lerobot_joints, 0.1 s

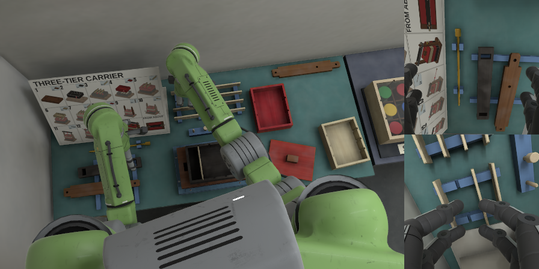R joints -22 16 33 48 42 -121 -101, 545 -7 94, -2 0 -100, -96 27 2, 17, tips 18 -17 146, 18 17 147, -18 16 147, -18 -16 146. L joints 2 -34 60 86 59 -147 57, 391 210 145, 0 0 -100, -100 0 0, 126, tips 18 74 147, 18 -74 147, -18 -74 147, -18 74 147. Torso joints 803. Base. Camera 94 4 1235, 26 -3 -96, -15 -99 -1
{"right_j1.pos": -22.3, "right_j2.pos": 16.2, "right_j3.pos": 32.9, "right_j4.pos": 47.9, "right_j5.pos": 41.7, "right_j6.pos": -120.9, "right_j7.pos": -100.7, "right_grip.pos": 14, "right_thumb_x.pos": 18.4, "right_thumb_y.pos": -16.5, "right_thumb_z.pos": 146.5, "right_index_x.pos": 18.4, "right_index_y.pos": 16.6, "right_index_z.pos": 146.7, "right_middle_x.pos": -18.4, "right_middle_y.pos": 16.5, "right_middle_z.pos": 146.7, "right_ring_x.pos": -18.4, "right_ring_y.pos": -16.4, "right_ring_z.pos": 146.1, "left_j1.pos": 2.1, "left_j2.pos": -33.5, "left_j3.pos": 59.6, "left_j4.pos": 86.4, "left_j5.pos": 59.3, "left_j6.pos": -147.1, "left_j7.pos": 57.4, "left_grip.pos": 100, "left_thumb_x.pos": 18.4, "left_thumb_y.pos": 74.0, "left_thumb_z.pos": 146.6, "left_index_x.pos": 18.4, "left_index_y.pos": -74.0, "left_index_z.pos": 146.6, "left_middle_x.pos": -18.4, "left_middle_y.pos": -74.0, "left_middle_z.pos": 146.6, "left_ring_x.pos": -18.4, "left_ring_y.pos": 74.1, "left_ring_z.pos": 146.6, "t1.pos": 803.0, "forward.pos": 0.0, "left.pos": 0.0, "turn_left.pos": 0.0}

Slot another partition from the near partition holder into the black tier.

{"right_j1.pos": -20.9, "right_j2.pos": 26.7, "right_j3.pos": 23.2, "right_j4.pos": 42.1, "right_j5.pos": 37.1, "right_j6.pos": -112.6, "right_j7.pos": -117.6, "right_grip.pos": 14, "right_thumb_x.pos": 18.4, "right_thumb_y.pos": -16.0, "right_thumb_z.pos": 146.4, "right_index_x.pos": 18.4, "right_index_y.pos": 16.9, "right_index_z.pos": 146.7, "right_middle_x.pos": -18.4, "right_middle_y.pos": 17.1, "right_middle_z.pos": 146.7, "right_ring_x.pos": -18.4, "right_ring_y.pos": -17.0, "right_ring_z.pos": 146.0, "left_j1.pos": 2.2, "left_j2.pos": -33.6, "left_j3.pos": 59.6, "left_j4.pos": 86.4, "left_j5.pos": 59.4, "left_j6.pos": -147.1, "left_j7.pos": 57.4, "left_grip.pos": 100, "left_thumb_x.pos": 18.4, "left_thumb_y.pos": 74.0, "left_thumb_z.pos": 146.6, "left_index_x.pos": 18.4, "left_index_y.pos": -74.1, "left_index_z.pos": 146.5, "left_middle_x.pos": -18.4, "left_middle_y.pos": -74.1, "left_middle_z.pos": 146.5, "left_ring_x.pos": -18.4, "left_ring_y.pos": 74.1, "left_ring_z.pos": 146.5, "t1.pos": 803.1, "forward.pos": 0.0, "left.pos": 0.0, "turn_left.pos": 0.0}
